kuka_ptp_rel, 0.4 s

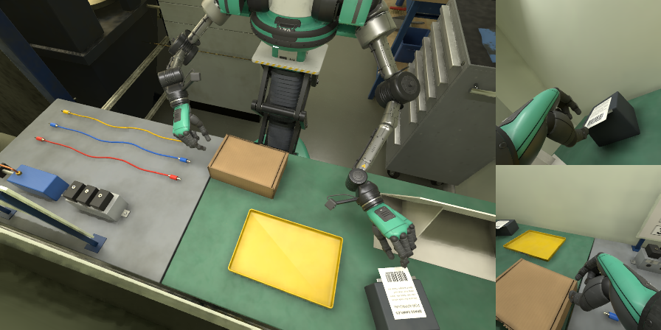R joints 30 41 -24 106 59 -63 39, 529 -135 147, -3 57 -82, 100 6 0, 13, tips 15 27 124, 15 66 125, 6 44 74, -10 40 66, -21 39 60. L joints 49 42 -57 63 -31 -58 97, 683 476 106, 52 55 -65, -52 -40 -75, 16, tips 15 -25 124, 15 -68 125, 6 -44 75, -10 -40 66, -21 -39 60. Torso joints 343. Base. Camera 946 192 783, -50 -22 -84, -35 94 -3

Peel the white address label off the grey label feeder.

R: PTP_REL {A1 0.01, A2 -0.02, A3 -0.04, A4 0.05, A5 -0.08, A6 -0.02, A7 0.07}
R: GRIP(12.8)
L: PTP_REL {A1 0.05, A2 -0.41, A3 -0.07, A4 -1.02, A5 -0.95, A6 0.06, A7 0.87}
L: GRIP(15.5)
